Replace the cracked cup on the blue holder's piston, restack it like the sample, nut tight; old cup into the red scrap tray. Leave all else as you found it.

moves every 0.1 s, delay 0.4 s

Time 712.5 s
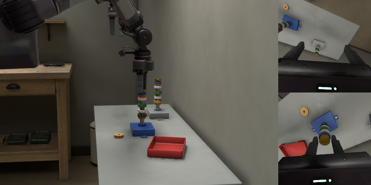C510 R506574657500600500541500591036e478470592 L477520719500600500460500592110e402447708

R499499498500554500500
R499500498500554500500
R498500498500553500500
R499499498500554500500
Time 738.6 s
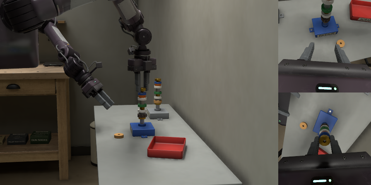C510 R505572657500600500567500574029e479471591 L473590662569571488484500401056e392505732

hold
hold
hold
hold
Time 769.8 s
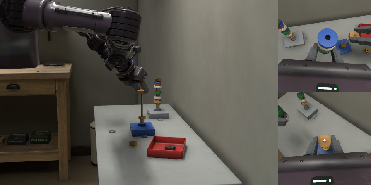C510 R507573658543571556579500439034e491506545 L495565686570571488483500401034e385495734

R499498499
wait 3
R499504499
R499510499
R499519499
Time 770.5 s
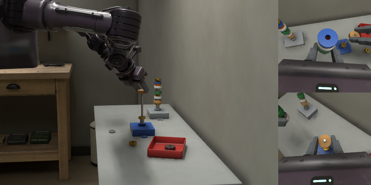C510 R507573658543571556579500439034e491506545 L495565686570571488483500401034e385495734

R499528499
R499534499e499512505
R499535498
R499530498
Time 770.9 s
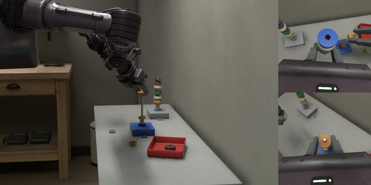C510 R507577658543571556579500439034e490508545 L495565686570571488483500401034e385495734

R498525499
R499516499
R499509499500500500520
R499503499
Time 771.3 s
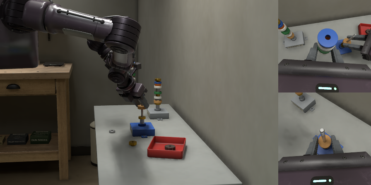C510 R507592658543571556579500439034e490514547 L495565686570571488483500401034e385495734

hold
hold
hold
hold
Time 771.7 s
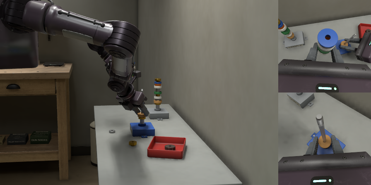C510 R507597658543571556579500439035e489516549 L495565686570571488483500401034e385495734

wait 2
R496499494
R491499489
R485500482
R480500477
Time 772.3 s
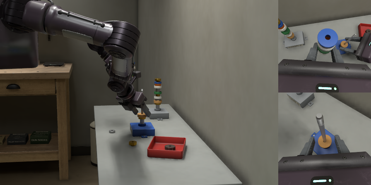C510 R507597658543571556579500439054e489516549 L495565686570571488483500401034e385495734

R475502482
R472505492500500500496
R466508504
R462511513500500500494
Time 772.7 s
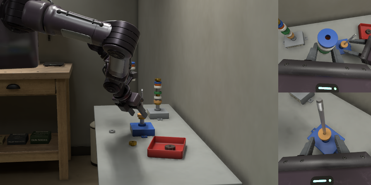C510 R501597652543571556579500439054e488515542 L495565686570571488483500401034e385495734

R461511516
R465510514
R474507509
R484504505
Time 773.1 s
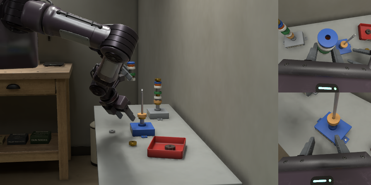C510 R487601652543571556579500439048e488520546 L495565686570571488483500401034e385495734

R493501502
hold
hold
hold
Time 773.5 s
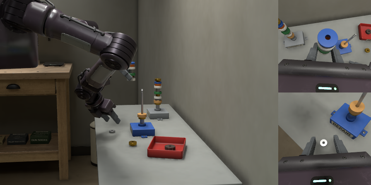C510 R475604657543571556579500439048e486525554 L495565686570571488483500401034e385495734

hold
hold
R500500499
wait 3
R500504499500499499496
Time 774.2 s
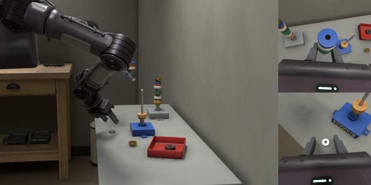C510 R475605657543571556579500439048e486525554 L495565686570571488483500401034e385495734

R501510500500499499490
R502515502500500500500
R502518502
R501516501
R500511500
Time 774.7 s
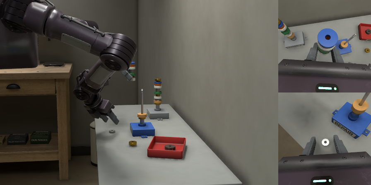C510 R475606657543571556580499439048e486525555 L495565686570571488483500401034e385495734

R500505499
hold
hold
R499499499500500500462
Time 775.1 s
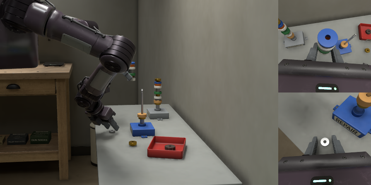C510 R476613659543571556579500439038e485528558 L495565686570571488483500401034e385495734

hold
hold
hold
hold
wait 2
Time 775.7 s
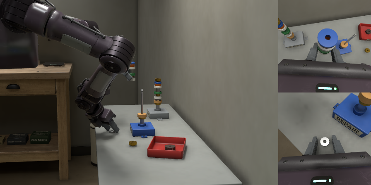C510 R476614659543571556579500439038e485528558 L495565686570571488483500401034e385495734

hold
R500493498
R500485498
R501472499
R502461499e504489487
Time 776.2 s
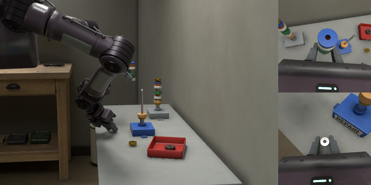C510 R476614659543571556579500439024e485528558 L495565686570571488483500401034e385495734

R504452499
R504448499
R505446499
R505446499
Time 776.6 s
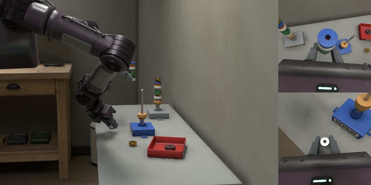C510 R476605659543571556580500439024e487525554 L495565686570571488483500401034e385495734

R507449499
R510453499e505491509
R517463499
R526473499
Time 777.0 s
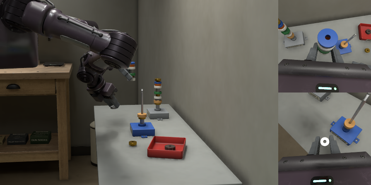C510 R479583659543571556580500439024e486524549 L495565686570571488483500401034e385495734

R537485499
R543494498
R539499497
R530501498
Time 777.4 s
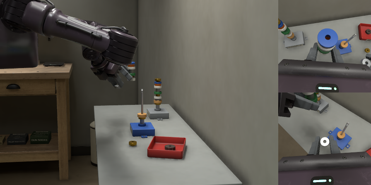C510 R485565659543571556580500439024e488519550 L495565686570571488483500401034e385495734

R519505499
R511508499
R504510499
R500510499
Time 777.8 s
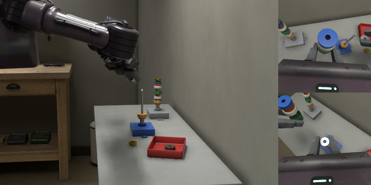C510 R502563658543571556579500439024e488517545 L495565686570571488483500401034e385495734

R499506498
hold
R499499499
hold
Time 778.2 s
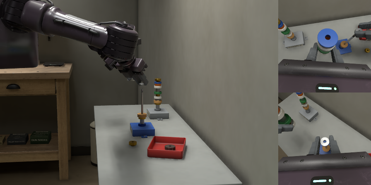C510 R507566658543571556579500439024e488518543 L495565686570571488483500401034e385495734

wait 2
R499502499
R499505499
R499508499
R499509499
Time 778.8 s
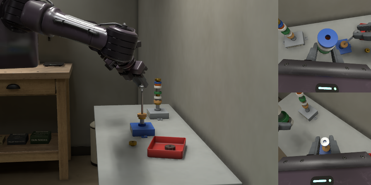C510 R507568658543571556579500439024e488518543 L495565686570571488483500401034e385495734

R499508499501500500500
R499505499
R499503498
hold
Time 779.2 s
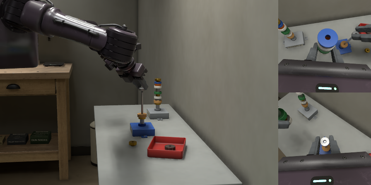C510 R507571658543571556579500439024e487520543 L495565686570571488483500401034e385495734

hold
hold
R499503499
R499508499
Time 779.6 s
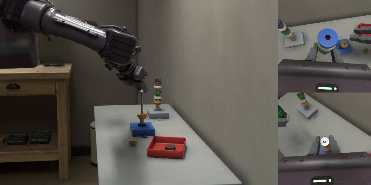C510 R507573658543571556579500439024e487520542 L495565686570571488483500401034e385495734

R499516499
R499524499
R499530499
R499531499
R500527499
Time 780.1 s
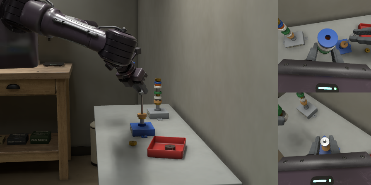C510 R507576658543571556579500439024e486522542 L495565686570571488483500401034e385495734

R499521499
R499513499
R499507499500500500518
R499503499
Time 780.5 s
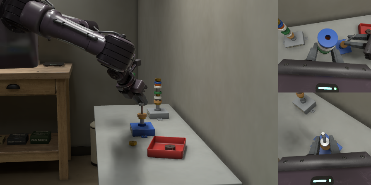C510 R507589658543571556579500439024e484526542 L495565686570571488483500401034e385495734

hold
hold
hold
hold
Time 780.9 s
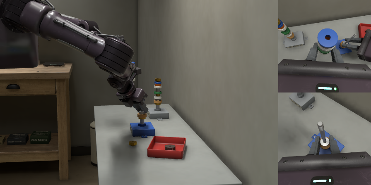C510 R507594659543571556579500439024e484527543 L495565686570571488483500401034e385495734

hold
hold
R495499494 L500499495
R490499487 L502499491
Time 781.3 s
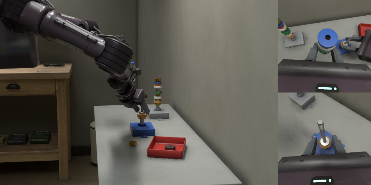C510 R507595659543571556579500439042e484527543 L495565686570571488483500401034e385495734

R484500476 L505498483
R480501467498501502500 L507498475
R484504461494503507500 L509498469
R491507459491504511500 L511498466
R497509456488505514500e501490490 L512499466
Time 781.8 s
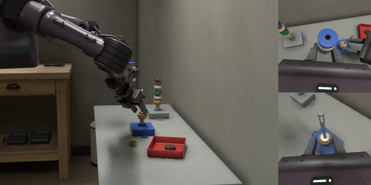C510 R503594653543571556579500439042e483527537 L496565683570571488483500401034e388495733

R499511453485506516500e503490496 L511498467
R499511453483507517500e505491502 L509498470
R498512456482506518507 L507498474
R497514466480505518500 L505501482
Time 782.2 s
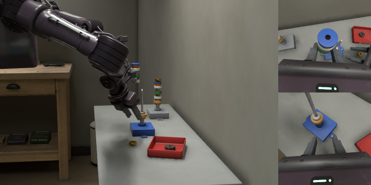C510 R498597636534583545576504435042e481524529 L501564669570571489483500401034e401495729

R496515477479503517510e517490541 L503504489
R496511488482502513500e516487540 L501507495
R498505496488501508500e511488532 L499507499
R497502498494500504500e506492518
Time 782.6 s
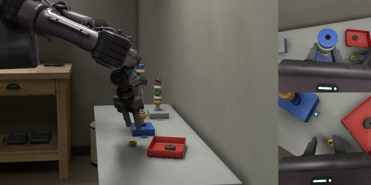C510 R498603617514597519569504428042e484521532 L505564657570571489483500401034e411495724

hold
hold
hold
hold
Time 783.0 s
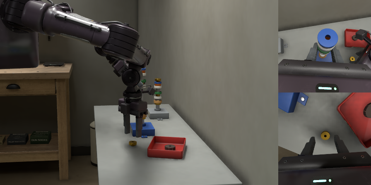C510 R497607614500600500568500426052e488516544 L506567657570571488483500401034e413497723

L499500500
hold
hold
hold
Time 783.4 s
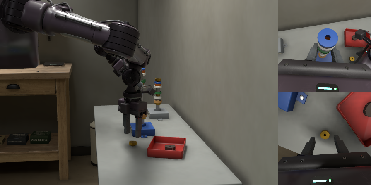C510 R497607614500600500568500426052e489516544 L506567656570571489483500401034e413497723

hold
L499502500
L499505500
L499507500
L499508500
L498511500
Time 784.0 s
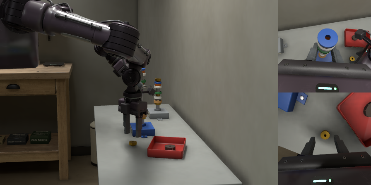C510 R497607614500600500568500426052e489516545 L506567656570571488483500401034e413497723

R500500500 L498513500
L498514500
hold
hold
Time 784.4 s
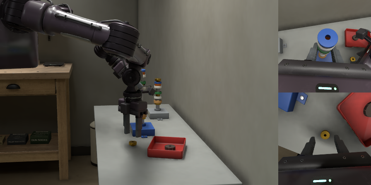C510 R497607614500600500568500426052e489516545 L506569656571570489484501401034e413498723

L498512500e505499498
L498510500
L498508500
L498505500
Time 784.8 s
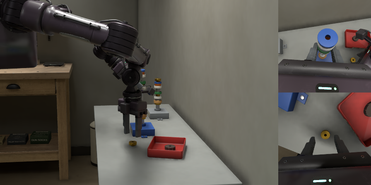C510 R496607614500600500568500426052e489516545 L506569656572569489484501401034e412499723

L498503500
L498500500
L498498500
L498497500
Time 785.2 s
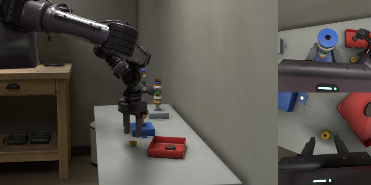C510 R497607614500600500568500426052e489516545 L506569656571570489484500401034e413497723

hold
L499497499
hold
hold
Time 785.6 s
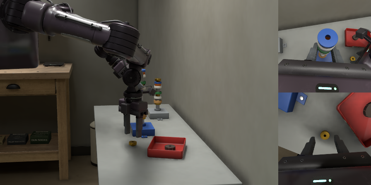C510 R497607614500600500568500426052e489516545 L506569656569571489483500401034e413497723

L501498501
L502497502
hold
hold
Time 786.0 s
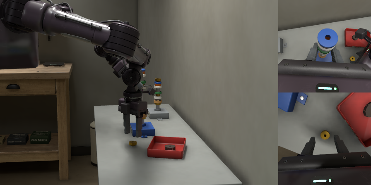C510 R497607614500600500568500426052e489516545 L506568656570571489483500401034e413497723

L499499500
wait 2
L499502499
L499505499
L499508500
L499509500
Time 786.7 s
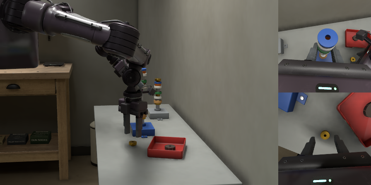C510 R497607614500600500568500426052e489516545 L507568657570571489483500401034e413496723

L498508500
L498506500
hold
hold
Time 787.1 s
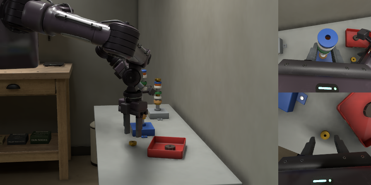C510 R497607614500600500568500426052e489516545 L507571657569571489483500401034e413498723

L499499499
hold
hold
hold
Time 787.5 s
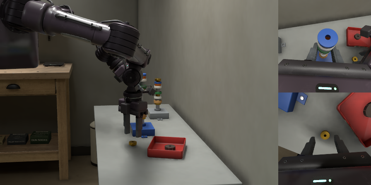C510 R497607614500600500568500426052e489516545 L507573657570571489483500401034e413499723

L499502500
L499505500
L499508500
L498509500
L499508499
L499506499
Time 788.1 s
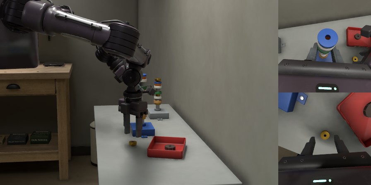C510 R497607614500600500568500426052e489516545 L507574657570571488483500401034e414500722

hold
hold
hold
L499504500
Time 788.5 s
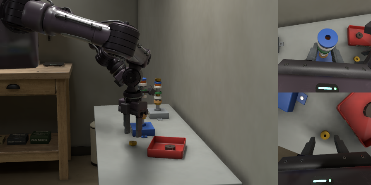C510 R497607614500600500568500426052e489516545 L507578657570571489483500401034e414502722

L499510500
L499516500
L499519500
L498521500
